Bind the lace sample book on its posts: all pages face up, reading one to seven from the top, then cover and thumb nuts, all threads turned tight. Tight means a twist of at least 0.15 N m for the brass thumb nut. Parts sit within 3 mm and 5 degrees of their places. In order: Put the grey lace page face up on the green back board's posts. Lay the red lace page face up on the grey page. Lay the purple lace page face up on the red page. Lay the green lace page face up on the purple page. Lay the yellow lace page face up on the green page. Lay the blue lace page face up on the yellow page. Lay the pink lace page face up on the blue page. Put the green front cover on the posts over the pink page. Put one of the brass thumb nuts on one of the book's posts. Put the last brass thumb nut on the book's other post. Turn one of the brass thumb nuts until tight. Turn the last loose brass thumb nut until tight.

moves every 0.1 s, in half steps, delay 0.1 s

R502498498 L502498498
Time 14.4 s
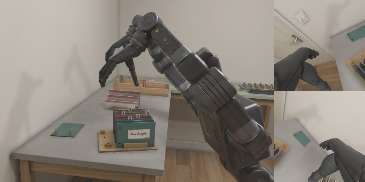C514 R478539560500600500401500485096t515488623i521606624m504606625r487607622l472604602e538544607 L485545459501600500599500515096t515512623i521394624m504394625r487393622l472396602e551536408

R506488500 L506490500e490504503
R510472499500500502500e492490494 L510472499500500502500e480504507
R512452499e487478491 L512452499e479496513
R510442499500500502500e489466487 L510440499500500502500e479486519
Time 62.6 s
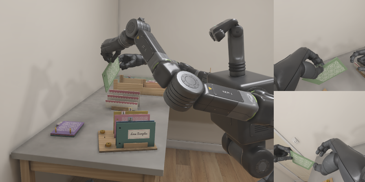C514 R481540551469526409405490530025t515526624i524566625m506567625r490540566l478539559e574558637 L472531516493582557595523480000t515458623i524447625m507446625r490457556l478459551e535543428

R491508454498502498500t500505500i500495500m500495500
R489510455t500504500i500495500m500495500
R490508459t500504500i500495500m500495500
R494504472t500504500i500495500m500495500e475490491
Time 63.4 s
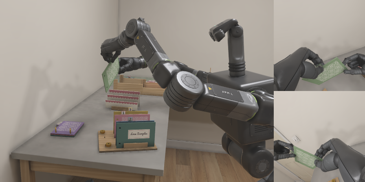C514 R478543540468526409405491530003t515537624i524555626m506555625r490540566l478539559e565556634 L472531516493582557595523480000t515458623i524447625m507446625r490457556l478459551e535543428

Rt500505500i500496500m500496500
Rt501508497i499496498m500496498
Rt503525488i496488494m499489493r500501498l501501498
Rt506539476i494481489m498482487r500500497
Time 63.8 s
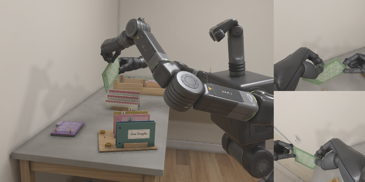C514 R478543540468526409405491530000t515539624i524553625m506552625r490540566l478539559e565556634 L472531516493582557595522480000t515458623i524447625m507446625r490457556l478459551e535543428

Rt506542473i494478488m498480486l501501497
Rt506541474r500500497
Rm498480487r500500497l500500498
Rl500500498
Rr500500497l500500498
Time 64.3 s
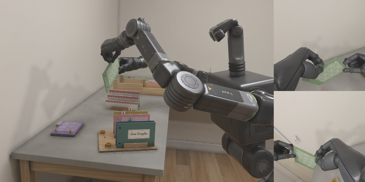C514 R478543540468526409405491531000t515541623i524552625m506552625r490540561l479540555e565556634 L472531516493582557595522480000t515458624i524447625m507446625r490457556l478459551e535543428

hold
R504498498r500501497l500501498
hold
R504498498
Rr500501498l500501498
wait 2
Rr499501499 Lt503478490i497512495m499512494
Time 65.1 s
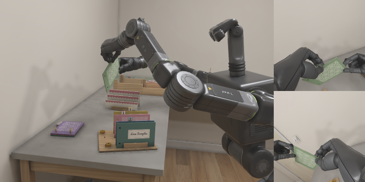C514 R478543540468526409405491531000t515541623i524552625m506552625r490542556l478542551e565556634 L472531516493582557595522480000t515458624i524447625m507446625r490457556l478459551e535543428

Lt500499500i500501500m500501500
Lt500501500i500499500m500499500
Lt500501500i500498500m499498500
Lt500501499i500498499m499498499
Lt500501499i500497499m500497499
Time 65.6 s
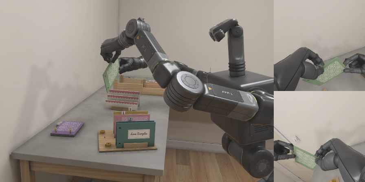C514 R478543540468526409405491531000t515541623i524552625m506552625r490542556l478542551e566556634 L472531515493582557595522480002t515461624i525444625m507444625r490457556l478459551e535543428

Lt500505500i500495500m500495500r500501504l500500502
Lt500506500l500501503
Li499497501r500502507l501502506
Lt500502500l500501504
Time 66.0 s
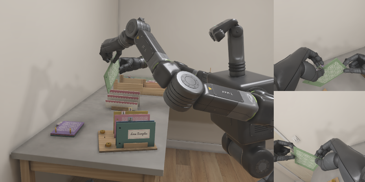C514 R478544540468526409405491530000t515541623i524552625m506552625r490542556l478542551e566556634 L472531515493582557595523480012t515467624i524440625m507440625r490459560l478460554e535543428

R502500498 L502494496r500499503
R502504502 L502486492r500500502l500500502
R502510506 L501478486r500500502
R503518510500502498500 L501472482
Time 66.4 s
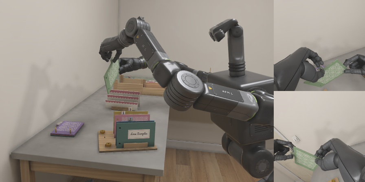C514 R478545541468526409405491530000t515541623i524552625m506552625r490542556l478542551e566557634 L471529514493582557595522480013t515467624i524439626m507439625r490459564l478460558e535542428

R493528510495504488500 L507484484496508504500l501500502
R475540511491508474500 L516510491492520508500r500501501
R452552509484512459500 L526546503485534513500
R432560506479518443500 L537578512479550519500
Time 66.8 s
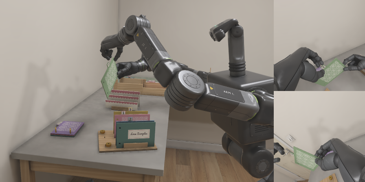C514 R473553544468525409407509535000t515541623i524552625m506552625r490542556l478542551e564557634 L474531513495585553591526467013t515467624i523439626m507439625r490460566l479461559e535544426

R420564504474522433500 L549600517473562524500
R416566503472522427500 L555610519472570528500
R416566503472522427500 L557610521472572528500e496560500
R416566503472524427500 L559614523472572528500
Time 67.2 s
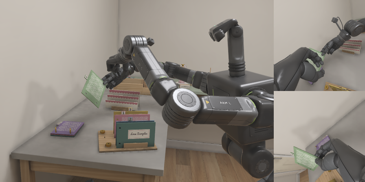C514 R455567545467524409431559541000t515541623i524552625m506552625r490542556l478542551e550555626 L484554516501593536559529425013t515467624i523439626m507439625r490460566l479460559e534558425

R414566503474524425500 L553608519473564526500
R414568503474522427500e413498421 L543598516477552521500
R422564502474522433500 L531582508485536515500
R434566504479520445500 L520566505492522508500
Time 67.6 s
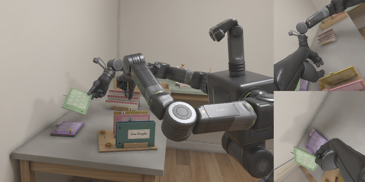C514 R437582545465525410478591534000t515541623i524552625m506552625r490542556l478542551e533555610 L493576520497598521522521405013t515467624i523439626m507439625r490460566l479460559e534568427

R452562503484514459500 L510544501496510504500
R472558502491508474500 L506528500
R488546503495506488500 L504514500
R498532502
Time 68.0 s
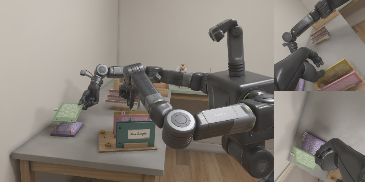C514 R430595545465525410500596527000t515541623i524552625m506552625r490542556l478542551e525560599 L494583520496598519517519403013t515467624i523439626m507439625r490460566l479460559e534573426

R500518500 L502498498
hold
hold
hold
